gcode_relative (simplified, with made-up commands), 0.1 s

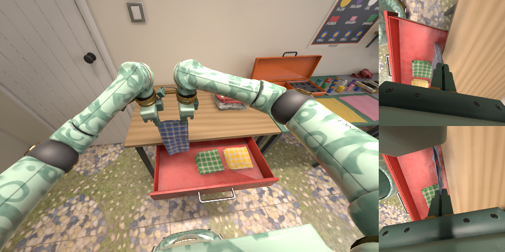R 525 -39 967, 9 8 -99, 100 0 9, 3. L 531 70 968, 10 -9 -99, 100 1 10, 3. Base. Head -8 48. Camera 155 -11 1346, 66 -9 -74, -14 -99 0

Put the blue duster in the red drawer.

T1 G91 G1 X-5.1 Y0.2 Z-7.1 A0.0 B0.0 C0.0 S0.0
T2 G91 G1 X-5.2 Y-0.2 Z-7.5 A0.4 B-0.4 C0.0 S2.3
